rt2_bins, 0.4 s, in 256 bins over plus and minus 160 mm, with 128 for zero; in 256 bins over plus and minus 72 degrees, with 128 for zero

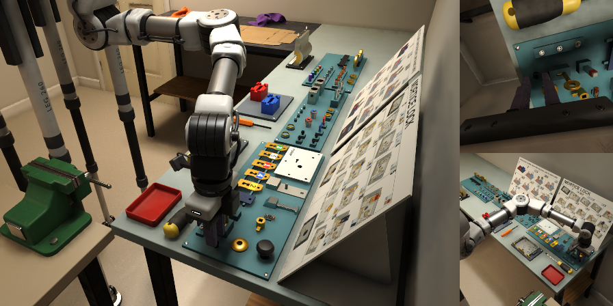R 742 -325 32, 0 0 -100, 3 100 0, 22. Camera 967 -725 529, -36 75 -56, 91 42 -2

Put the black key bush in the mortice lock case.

0 128 128 118 128 128 128 255
